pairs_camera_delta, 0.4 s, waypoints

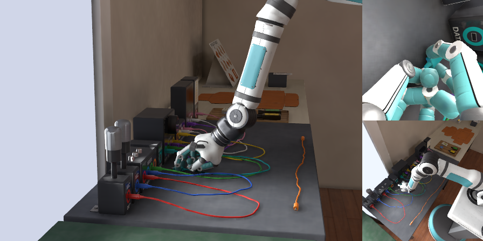R 14 154 1714, -63 66 41, 15 -41 90, 27, tips 0 19 119, 22 -8 146, 14 19 146, 17 -13 98, 23 8 76. Base. Camera 519, 0 -98 -21

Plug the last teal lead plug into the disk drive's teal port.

position x=+1 y=-11 z=-2 rotation rx=+0.1 ry=+0.0 rz=+0.1 grip=+1 thumb thumb_x=+0 thumb_y=+10 thumb_z=-19 index index_x=-9 index_y=+17 index_z=-7 middle middle_x=+3 middle_y=-19 middle_z=-8 ring ring_x=-5 ring_y=-4 ring_z=-4 little little_x=-2 little_y=-1 little_z=+17 | base forward=+0 left=+0 turn_left=+0.0
